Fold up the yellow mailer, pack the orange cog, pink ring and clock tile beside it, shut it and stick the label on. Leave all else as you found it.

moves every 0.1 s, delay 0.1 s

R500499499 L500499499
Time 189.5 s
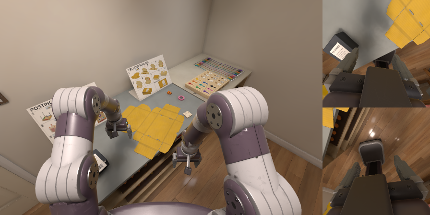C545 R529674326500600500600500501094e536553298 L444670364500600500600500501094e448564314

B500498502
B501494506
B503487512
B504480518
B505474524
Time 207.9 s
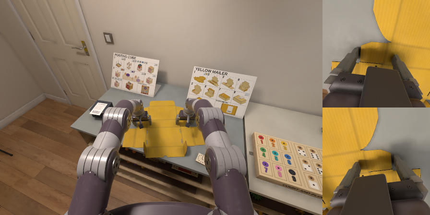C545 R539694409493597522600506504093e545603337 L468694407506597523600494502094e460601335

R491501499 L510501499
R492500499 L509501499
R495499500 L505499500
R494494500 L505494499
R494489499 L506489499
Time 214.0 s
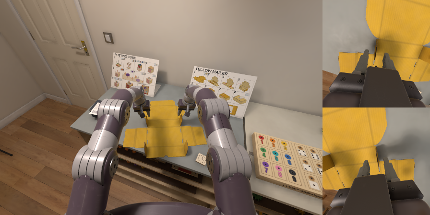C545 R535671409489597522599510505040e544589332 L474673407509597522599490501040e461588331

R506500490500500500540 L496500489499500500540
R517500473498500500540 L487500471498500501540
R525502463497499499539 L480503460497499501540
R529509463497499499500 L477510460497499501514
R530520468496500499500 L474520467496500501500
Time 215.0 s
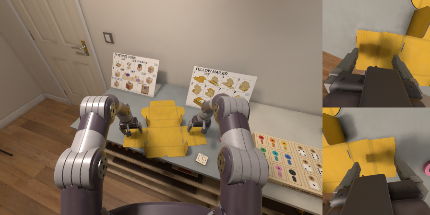C545 R557688386491599513600508505094e556584327 L454689382507599513600492503094e451581326

R501510497 L498510496
R499507500 L500507500
R499504500 L500504500
R500501499 L500501499
hold
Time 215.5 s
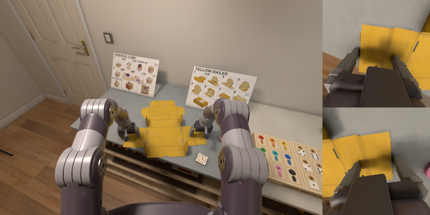C545 R560694384492599512600507505094e557587329 L452695380506599512600493503094e450585328

hold
R494501499 L505501499
R490501499 L510501499
R492500499 L509500499
R494499499 L506499500
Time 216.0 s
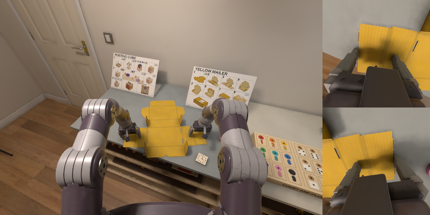C545 R558694384493599512600506505094e556587329 L453695380505599512600494503094e451585328

R494495499500500501500 L506495500500500499500
R493490498500500499500 L506490499500500500500
R492489498500501496500 L507489499500499504500
R491491499500501493500 L509491499500499507500
R490493499501502491500 L510493500499499509500
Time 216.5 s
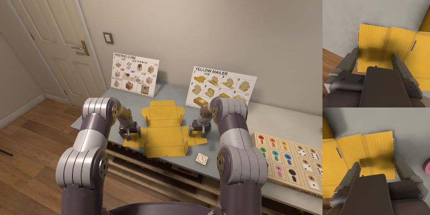C545 R558691384499599512600500504094e554584328 L454692380499599512600500504094e454582327

R489494500501502490500 L511494501499498510500
R488496500500502490500 L511495501500498511500
R487497500501502490500 L512496501501498510500
R487498500501501491500 L512498502501498509500
R489500500501501494500 L511500501501499506500
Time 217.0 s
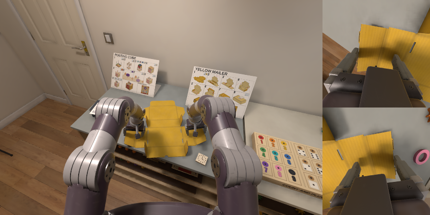C545 R555687385525596512597475501094e543583328 L457688381474596510597525506094e464583327

R497504500500500505500 L504503500501500495500
R504508499500499515500 L496507499501501485500
R508509499500498520500 L492509499501502480500
R508509499499498521500 L492509498501502479500
R507509499499498519500 L493507499501502480500
